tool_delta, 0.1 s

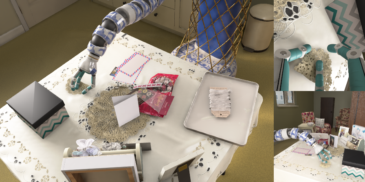R -350 845 806, -50 66 -56, -87 -37 33, 41, tips 0 -29 147, 25 14 146, -25 14 146. Camera 870, -7 74 67, 100 9 0

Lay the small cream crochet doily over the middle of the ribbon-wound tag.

R500500500500500500494t500505500i496498500m503498500
